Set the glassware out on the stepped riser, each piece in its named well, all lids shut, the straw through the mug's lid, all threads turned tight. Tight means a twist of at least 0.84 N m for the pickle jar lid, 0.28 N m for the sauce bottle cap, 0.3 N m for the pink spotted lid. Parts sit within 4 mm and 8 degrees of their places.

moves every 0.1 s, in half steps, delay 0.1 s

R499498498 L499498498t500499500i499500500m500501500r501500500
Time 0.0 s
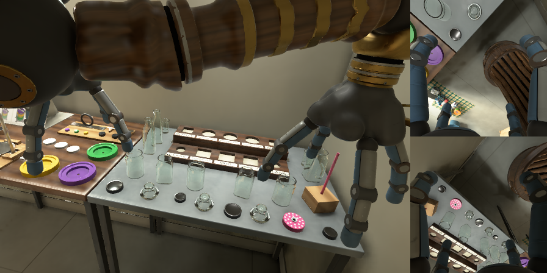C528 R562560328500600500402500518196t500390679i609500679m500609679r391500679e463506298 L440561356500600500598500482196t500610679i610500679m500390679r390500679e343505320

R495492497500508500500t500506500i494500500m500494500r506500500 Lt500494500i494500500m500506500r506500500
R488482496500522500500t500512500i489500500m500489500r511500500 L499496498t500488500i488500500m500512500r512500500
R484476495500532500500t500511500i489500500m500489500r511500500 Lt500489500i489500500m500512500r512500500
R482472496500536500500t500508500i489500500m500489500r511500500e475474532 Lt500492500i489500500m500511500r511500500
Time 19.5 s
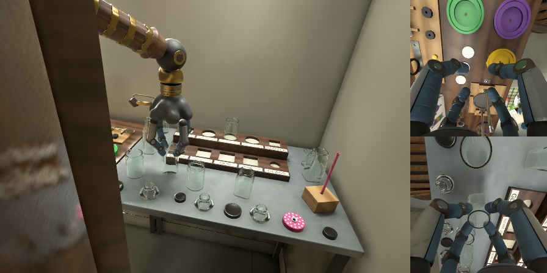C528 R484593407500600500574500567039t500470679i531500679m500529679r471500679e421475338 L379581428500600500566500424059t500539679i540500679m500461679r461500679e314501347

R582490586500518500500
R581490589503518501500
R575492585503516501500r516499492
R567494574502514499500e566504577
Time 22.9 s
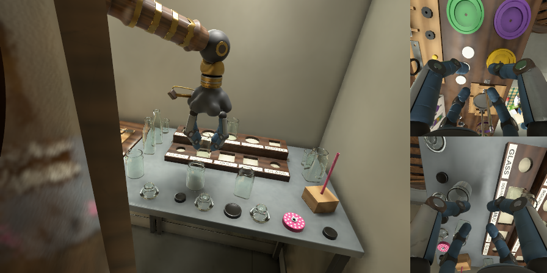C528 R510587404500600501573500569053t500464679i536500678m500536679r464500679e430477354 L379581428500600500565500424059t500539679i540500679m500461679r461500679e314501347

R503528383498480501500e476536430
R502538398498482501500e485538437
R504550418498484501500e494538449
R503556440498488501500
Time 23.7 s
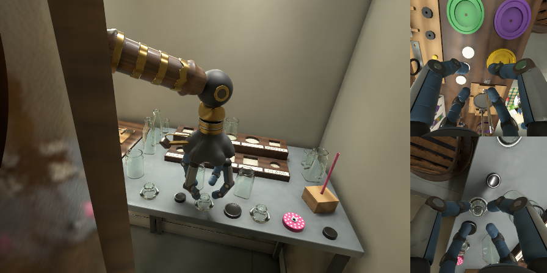C528 R511606373500600500558500581053t500464679i536500678m500537679r464500679e426492331 L379581428500600500565500424059t500539679i540500679m500461679r461500679e314500347

hold
hold
R503512497t500504500i498500501m500498500r503500500
R505526496t500506500i496500501m500496500r505500500
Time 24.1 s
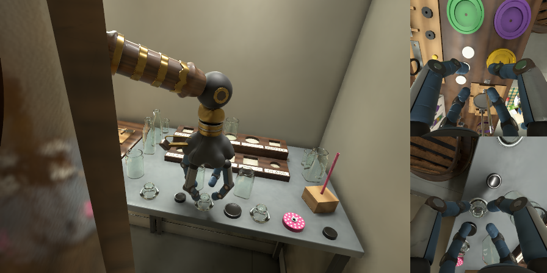C528 R511606374500600500558500581053t500464679i536500678m500537679r464500679e426493331 L379581428500600500565500424059t500539679i540500679m500461679r461500679e314500347

R505530496t500506500i496500500m500496500r505500500
R503526497t500506500i494500500m500495500r505500500
R501518497t500506500i494500500m500495500r505500500
R501510497t500506500i495500500m500495500r505500500
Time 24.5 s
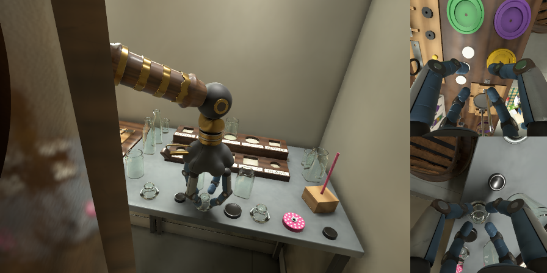C528 R511612373500600500558500581040t500472679i531500679m500532679r470500679e428496331 L379581428500600500565500424059t500539679i540500679m500461679r461500679e314500347

R501506497t500506500i494500500m500495500r505500500
Rt500506500i494500500m500495500r505500500
Rt500506500i494500500m500495500r506500500
Rt500501500i494500500m500499500r506500500
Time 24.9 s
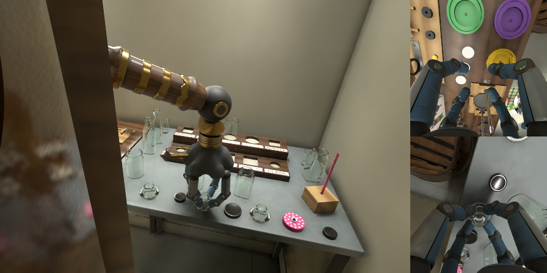C528 R511613373500600500558500581029t500479680i524500680m500527679r475500679e429497331 L379581428500600500565500424059t500539679i540500679m500461679r461500679e314500347

Rt500505497i494500497m500494497r505500497
R502496499t500511494i486500492m500486493r513500492
R502482499t500516491i478500487m500478488r521500487
R502460499t500516491i477500487m500477488r522500488
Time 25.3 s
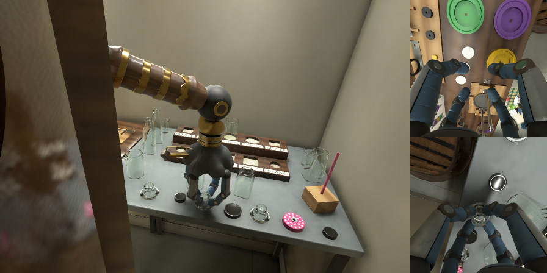C528 R511613373500600500558500581026t500480679i523500679m500526679r477500679e429497331 L379581428500600500565500424059t500539679i540500679m500461679r461500679e314500347

R504434507i478500487
R507418515m501477488r521500488
R511416526
R515424537
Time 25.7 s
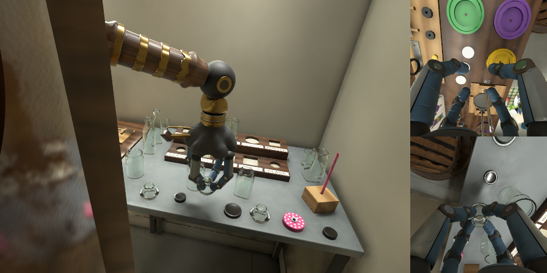C528 R512600375500600500558500581026t500481679i522500679m499526679r477500679e426491332 L379581428500600500565500424059t500539679i540500679m500461679r461500679e314500347

R517436545
R520446552e509476546
R521454563e516478554
R524460572e524482557
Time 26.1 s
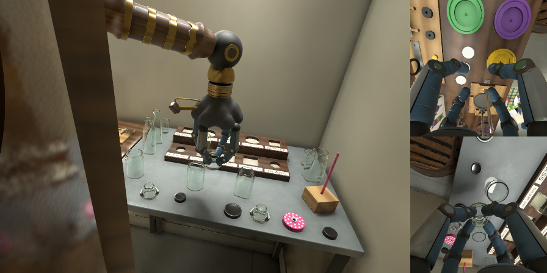C528 R515584387500600500558500581025t500481679i522499679m500526679r477500678e426485340 L379581428500600500565500424059t500539679i540500679m500461679r461500679e314500347

R528466583e531488561
R531472591e536492564
R533482599t500514492i479503488m500477487e544494568
R534486607e553494571
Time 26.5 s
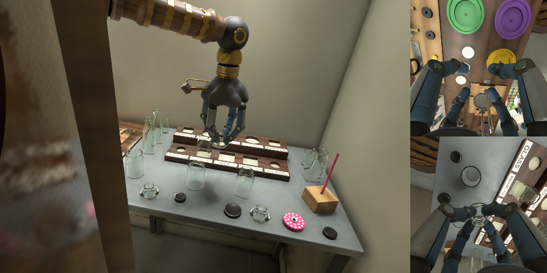C528 R521578406500600499558501581025t500481679i522499679m500526679r477500678e433482354 L379581428500600500565500424059t500539679i540500679m500461679r461500679e314501347

R536490614e560496571
R539494618e566496571
R539494618e570494569
R538494618e575494566
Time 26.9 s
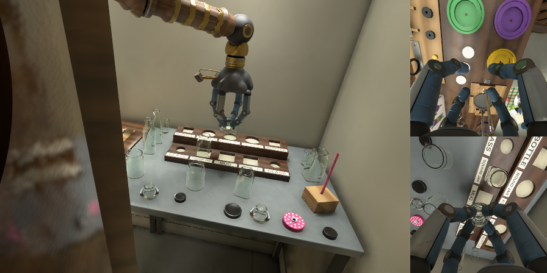C528 R529576431500600499558501581025t500481679i522499679m499526679r477500678e446481370 L379581428500600500566500424059t500539679i540500679m500461679r461500679e314500347

R536496614e577494561
R533498603e575492555
R523508575
R513514546
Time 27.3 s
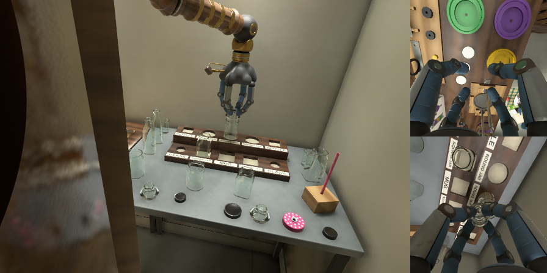C528 R537576455500600498558501581025t500481679i522499679m499526679r477500678e463479384 L379581428500600500565500424059t500539679i540500679m500461679r461500679e314500346

R506512519i479504488m501477487
hold
hold
hold
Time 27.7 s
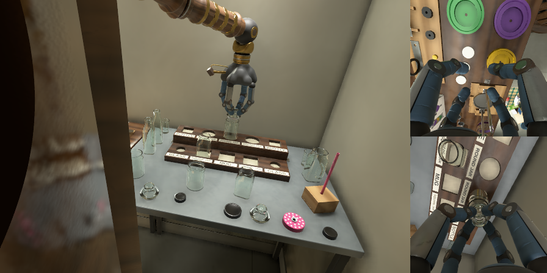C528 R538578459500600499558501581025t500481678i522500679m499526679r477500678e468480387 L379581428500600500565500424059t500539679i540500679m500461679r461500679e314500346

R498506494t500517491i475504485m501472484r526501485
R496512493t500524484i464504475m501462474r536501475
R496516495t500525484i463504474m501460473r537501474
R499518496i463504473m501460472
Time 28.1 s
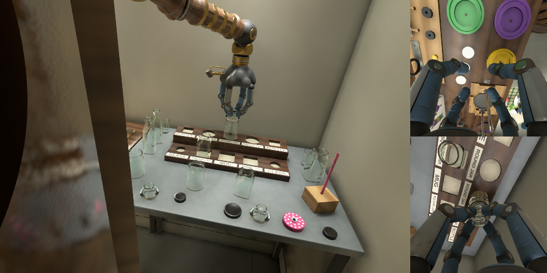C528 R537580459500600500558500581025t500482678i522500679m499526679r477500678e468481386 L379581428500600500565500424059t500539679i540500679m500461679r461500679e314500346

R503520497
R503522497
R501526497
R501534497t500526482i463500473m501462474r537500474
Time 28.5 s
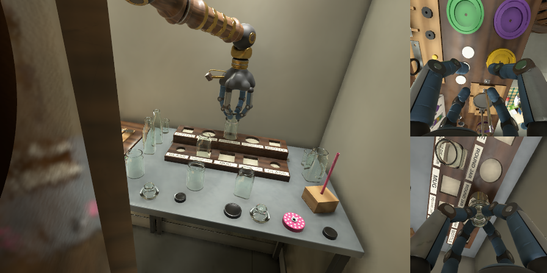C528 R537582459500600500558499581025t500481679i522500678m499525678r477500678e468483385 L379581428500600500565500424059t500539679i540500679m500461679r461500679e314500347

R501534497
R501532497
R501518497e508500504
R501504496e504494505
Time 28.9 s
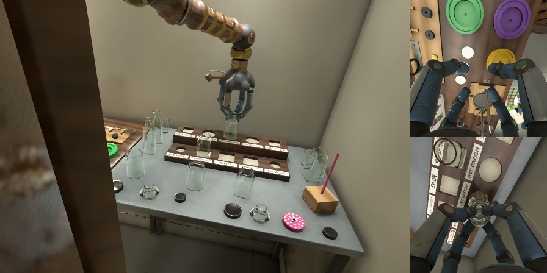C528 R537582459501600501558498581024t500481678i522499678m499525678r477500678e469483385 L379581427500600500565500424059t500539679i540500679m500461679r461500679e314501347

R501496496e501494502
R501490496e503494503
Re506494504
hold
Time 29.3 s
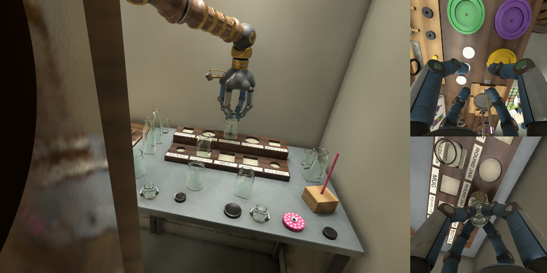C528 R537582459500600500558500581024t500481678i522499678m499525678r477500678e468482386 L379581428500600500566500424059t500539679i540500679m500461679r461500679e314501347

hold
hold
hold
R501502497t500524484i466502477m500465477r534499477
R501506497t500521487i470502482m500469482r530499482
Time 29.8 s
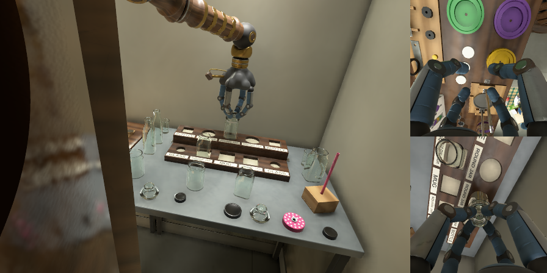C528 R537581459500600500558499581024t500481678i522499678m500525678r477500678e468482386 L379581428500600500566500424059t500539679i540500679m500461679r461500679e314500346

R501506496t500518489i474502485m500473485r526499485
Rt500517491i476502487m500475487r524499487
Rt500515491i478502488m500477488r522500488
Rt500515492i479502489m500478489r521500489
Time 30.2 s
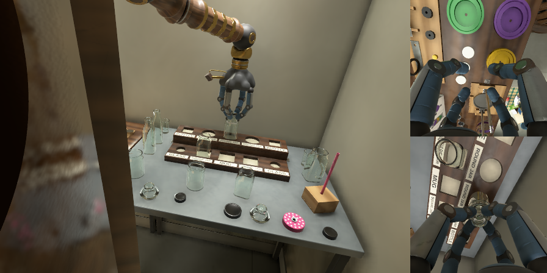C528 R537582459500600500558500581025t500481679i522499678m499526678r477500678e468482385 L379581428500600500565500424059t500539679i540500679m500461679r461500679e314500346

Rt500511494i485502492m500484492r516500492
R501500497t500504498i495501498m500494498r505500498
Rt500499500i501500500m500501500r499500500
Rt500499500i501500500
Rt500498500i502500500m500501500r498500500
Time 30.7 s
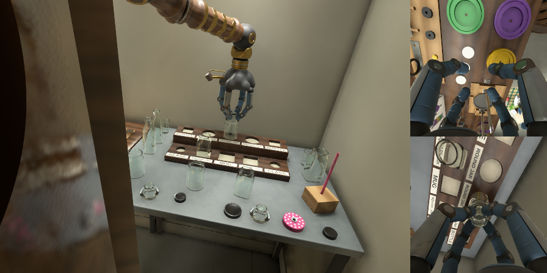C528 R537582459500600500558500581028t500479679i523499679m499527679r475500679e468482386 L379581428500600500565500424059t500539679i540500679m500461679r461500679e314500346

R502498499t500498500i502500500m500502500
Rt500493500i506500500m500505500r494500500
Rt500487500i511501500m501511500r488500500
Rt500483500i516501500m501515500r483500500
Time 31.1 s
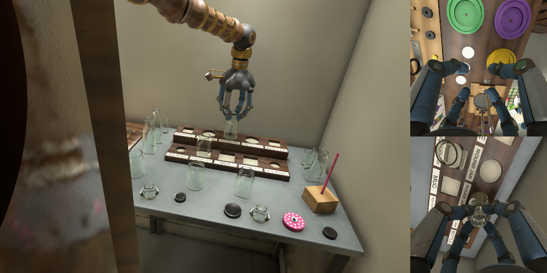C528 R537582459500600500558500581037t500474679i527499678m499531679r471500678e468482386 L379581428500600500565500424059t500539679i540500679m500461679r461500679e314500346

Rt500486500m501513500
Rm500506500r494500501
Ri504500500m500501500r499500500
hold
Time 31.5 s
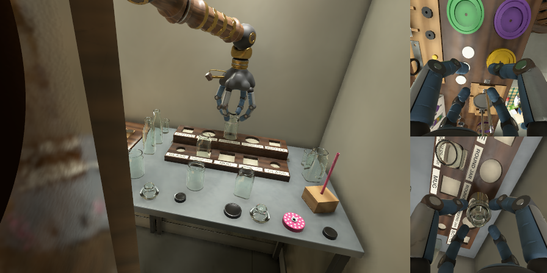C528 R537582459500600500558500581066t500458679i541500678m500543679r457500679e468482386 L379581428500600500565500424059t500539679i540500679m500461679r461500679e314500346

Rm500499500
hold
R501496497
R503492495
R502474493
R502458487
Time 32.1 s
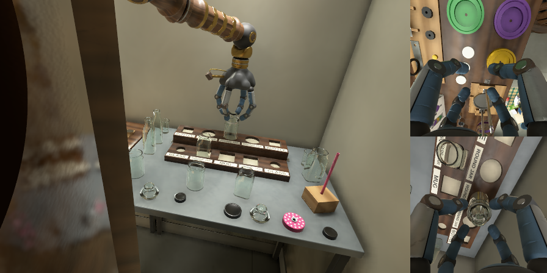C528 R537581458500600500558500581066t500458679i542500678m500543679r458500679e468482386 L379581428500600500565500424059t500539679i540500679m500461679r461500679e314500346

R503454472
R504462456e474484492
R507476439e470490485
R507494422e466504475
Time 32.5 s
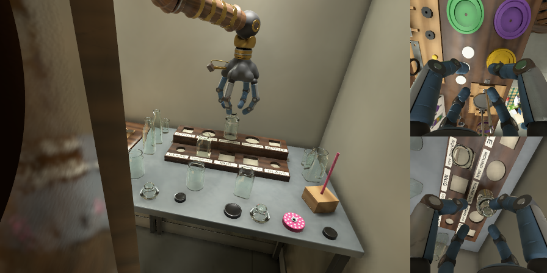C528 R537572452500600501558500581066t500458679i542500678m500543679r458500679e463478384 L379581428500600500565500424059t500539679i540500679m500461679r461500679e314501346

R509514408e469518470
R510528398e470526466
R510538391e471530463
R510544387e475534462
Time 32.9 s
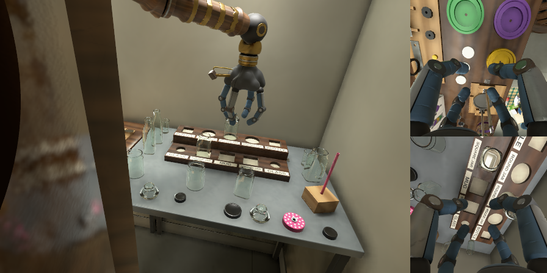C528 R539576431500600501558500581066t500458679i542500678m500543679r458500679e455481377 L379581428500600500565500424059t500539679i540500679m500461679r461500679e314500347

R510548387e478538461
R510548387e480538460
R511548389e485538461
R509544396e488536464
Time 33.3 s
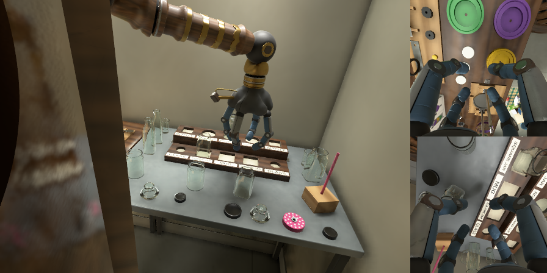C528 R541586407500600501558500581066t500458679i542500678m500543679r458500679e449489368 L379581428500600500565500424059t500539679i540500679m500461679r461500679e314501347

R509534415e492528471
R507524441e496518482
R504512469
R501504489
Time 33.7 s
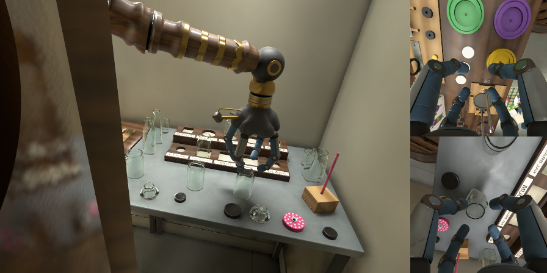C528 R542593391500600500558500581066t500458679i542500678m500543679r458500679e447495361 L379581428500600500565500424059t500539679i540500679m500461679r461500679e314500347

hold
hold
R503514497t500504499i498500500m500497500r502500500
R504526492t500506499i496500500m500495500r504500500
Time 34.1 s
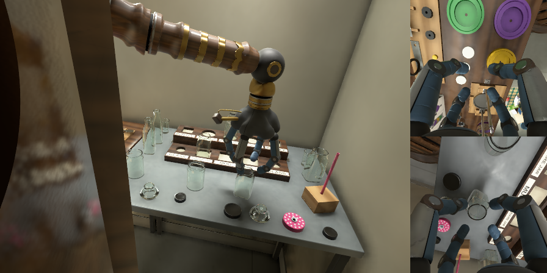C528 R542594391500600500558500581065t500458679i542500678m500543679r458500679e447495361 L379581428500600500565500424059t500539679i540500679m500461679r461500679e314500347

R504530492t500505500m500495500
R503526495t500504500i496500500m500495500r504500500
R503520497t500504500i496500500m500495500r504500500
R501512497t500505500i496500500m500495500r504500500
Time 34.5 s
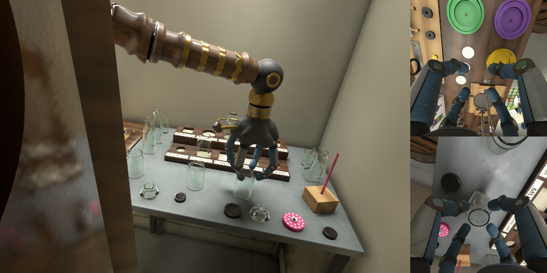C528 R543600390500600500558500581053t500464679i538500678m500537679r462500679e448498360 L379581428500600500565500424059t500539679i540500679m500461679r461500679e314500347

R501506497t500504500i496500500m500495500r504500500
Rt500504500i496500500m500495500r504500500
Rt500505500i496500500m500495500r504500500
R502498499i496500500m500499500r504500500
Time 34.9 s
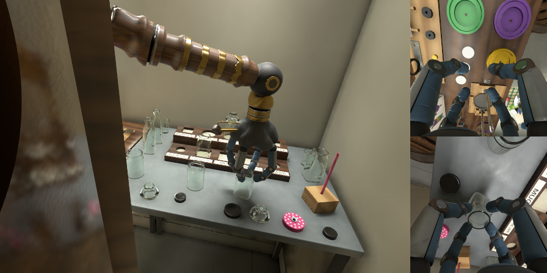C528 R543601390500600500558500581043t500469679i533500679m500532679r467500679e449499360 L379581428500600500565500424059t500539679i540500679m500461679r461500679e314500347

Rt500499500i496500500r504500500
R502498499i495500500r505500500
R502486499t500503499i498500499m500495498r502500499
R503472503t500509497i491500496m500488495r509500496
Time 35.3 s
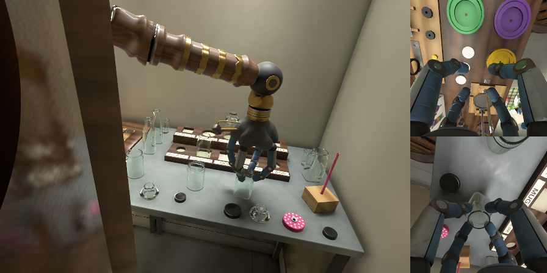C528 R543601390500600500558500581043t500469679i531500680m500532679r470500680e449499360 L379581428500600500565500424059t500539679i540500679m500461679r461500679e314500347

R508464518500496500500t500513495i485500492m500482492r515500492
R515462537500494500500t500513494i482500491m500481491r518500491
R524470566500492500500e527488537
R531482587500488500500i484500492r516501492e543492547
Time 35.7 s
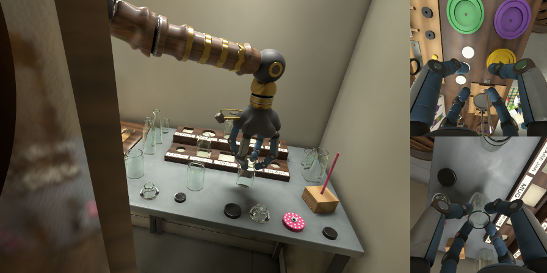C528 R545593396500600500556500583039t500472679i529500678m500530679r471500678e449497362 L379581428500600500565500424059t500539679i540500679m500461679r461500679e314500347

R535488598500486500500e552496548
R536490600502488499500e555498545
R534492594502488499500e554496543
R528496583502490499500e551498538
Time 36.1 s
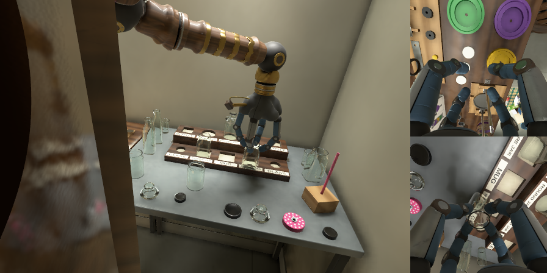C528 R552591418500600499547501588039t500472679i529500678m500530679r471500678e460496373 L379581428500600500565500424059t500539679i540500679m500461679r461500679e314500347

R520506559504492499500e538502525
R513514532
R506510511
hold
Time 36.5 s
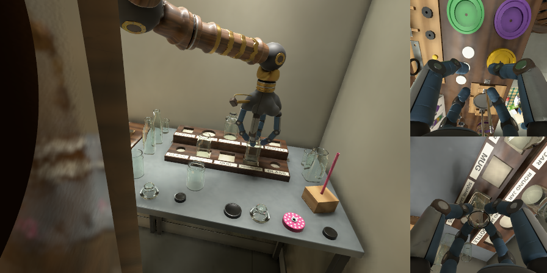C528 R556593429500600499543500590039t500472679i529500678m500530679r471500678e468496378 L379581428500600500566500424059t500539679i540500679m500461679r461500679e314501346

hold
hold
R501510497
R501522497
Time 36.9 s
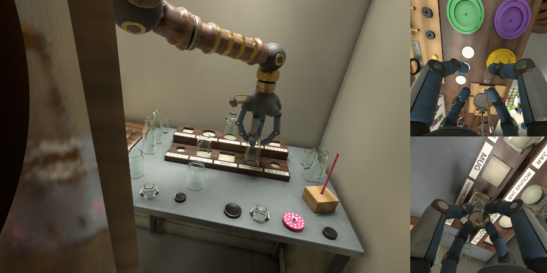C528 R555593429500600500543500590039t500472679i529500678m500530679r471500678e468496378 L379581428500600500565500424059t500539679i540500679m500461679r461500679e314501346

R501524497
R501518497
R501510497
hold
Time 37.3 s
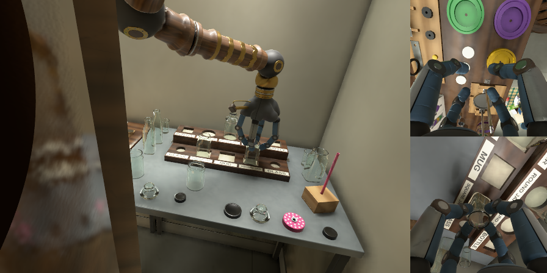C528 R555598429500600500543500590039t500472679i529500678m500530679r471500678e469498377 L379581428500600500565500424059t500539679i540500679m500461679r461500679e314501347

hold
Rt500507497i492500497m500490496r508500497
R501498497t500499500i499500500m500499500r501500500
Ri501500500m500501500r499500500
Rt500498500i501500500m500501500r499500500
Ri502500499m500502499r498500499
R503494497t500497499i503500499m500502499r498500499
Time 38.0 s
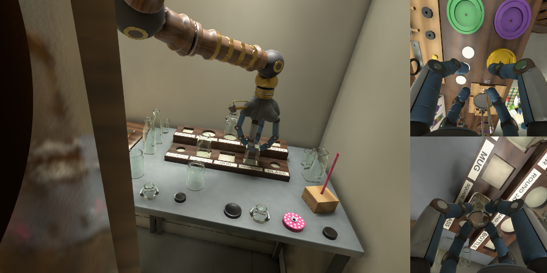C528 R555598429500600500543500590043t500470679i531500679m500532679r469500679e469498377 L379581428500600500565500424059t500539679i540500679m500461679r461500679e314501347

R500476494t500491500i509500500m500508500r491500500
R498458488501502502500t500488500i512500500m500511500r488500500
R494456475500506500500i509500501r490500501e479478501
R487464462498508501500t500495500m500505500e473480494
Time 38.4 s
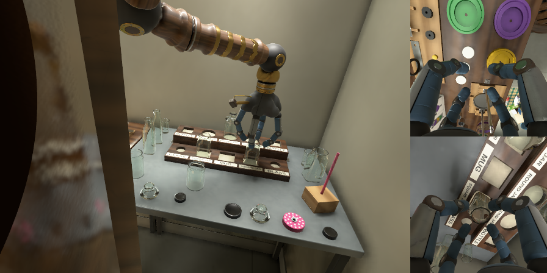C528 R555592428500600501544499590062t500460679i541500678m500541679r460500678e468497377 L379581428500600500565500424059t500539679i540500679m500461679r461500679e314501346

R480482448498512501500e465488484
R477500432500516500500e462496475
R470516417500520500500
R466530406498524501500
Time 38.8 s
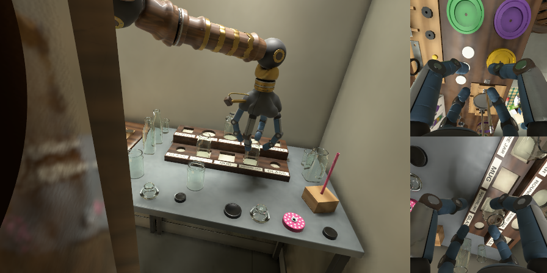C528 R550589415500600501553499585067t500457679i543500679m500544679r457500679e459494374 L379581428500600500566500424059t500539679i540500679m500461679r461500679e314500346

R464544400498526501500
R464550400500524500500e459506459
R464552400500524500500e462502462
R462552401499524503500e466502463
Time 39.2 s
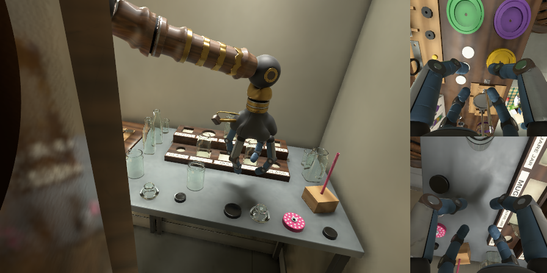C528 R542599394501600501568499573068t500457679i543500679m500544679r457500679e449496363 L379581428500600500566500424059t500539679i540500679m500461679r461500679e314500347

R463552403498524501500e471502463
R467550408498522501500
R473538427498518501500
R483526449498512501500
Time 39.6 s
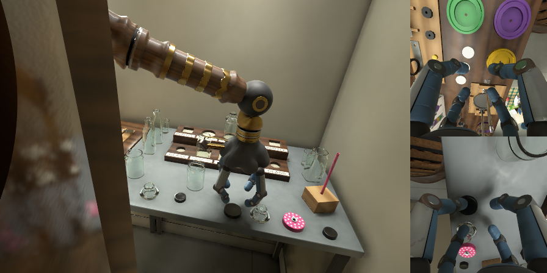C528 R534610374500600500580499560068t500457679i543500679m500544679r457500679e442496355 L379581428500600500565500424059t500539679i540500679m500461679r461500679e314500347

R491514473
hold
hold
hold
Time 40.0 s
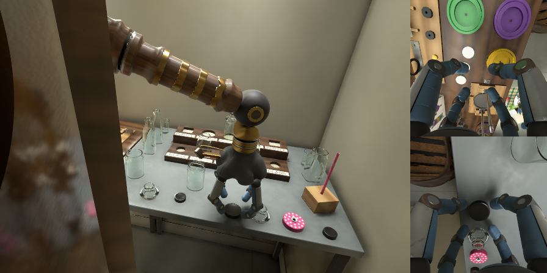C528 R532613369500600500582500557068t500457679i543500679m500544679r457500679e441497352 L379581428500600500565500424059t500539679i540500679m500461679r461500679e314500347

hold
hold
R501514497t500504500i495500500m500495500r505500500
R500528500
R502528499t500504500i495500500m500495500r506500500
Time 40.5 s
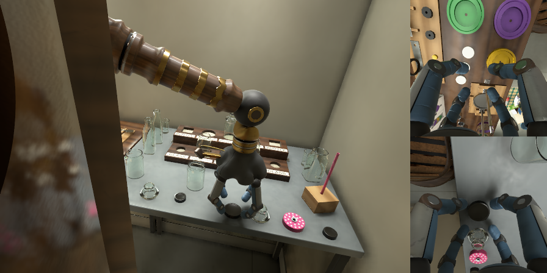C528 R532614369500600500582500557066t500457679i543500679m500543679r457500679e441497352 L379581428500600500565500424059t500539679i540500679m500461679r461500679e314500347

R501520497t500504500i495500500m500495500r506500500
R501510497t500504500i495500500m500495500r506500500
R501504497t500504500i495500500m500495500r506500500
Rt500504500i495500500m500495500r506500500
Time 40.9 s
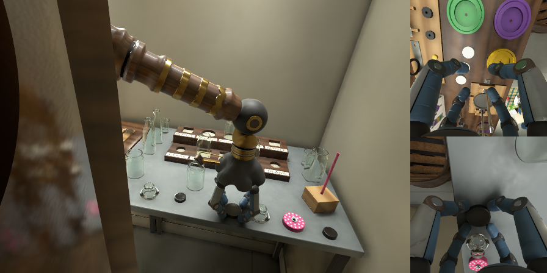C528 R532618369500600500582500557054t500463679i536500679m500536679r464500679e442499352 L379581428500600500565500424059t500539679i540500679m500461679r461500679e314500347

Rt500504500i495500500m500495500r506500500
Rt500504501i499500500m500499500r501500500
Rt500502499i495500498m500496498r505500498
R499502498t500504497i491500496m500491496r509500496
R500488500t500505496i490500495m500489495r511500495
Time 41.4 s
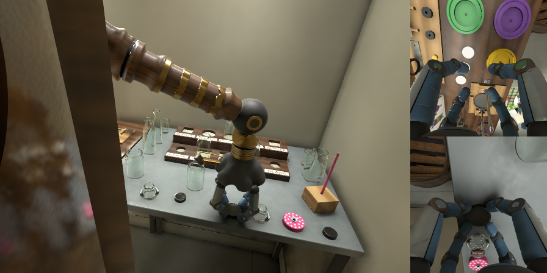C528 R532618369500600500582500557047t500467680i534500679m500534679r467500680e442499352 L379581428500600500565500424059t500539679i540500679m500461679r461500679e314501347

R504470505t500505498i490500496m500490496
R512452523504498501500t500505498m500492497
R520442548506494500500
R531442572506490498500
